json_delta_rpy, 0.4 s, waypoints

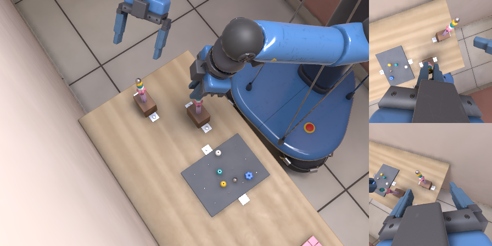R 587 -249 194, 62 30 -72, 43 -90 0, 94. L 558 -70 192, 29 -20 -94, -59 -81 0, 14. Base. Camera 795 181 1002, -19 -25 -95, -76 66 -2

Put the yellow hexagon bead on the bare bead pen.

{"left": {"position": {"x": -0.4, "y": -1.3, "z": -1.1}, "rotation": {"roll": -0.5, "pitch": -0.5, "yaw": 0.0}, "grip": 0.00}, "base": {"forward": -0.1, "left": 0.0, "turn_left": 0.0}}
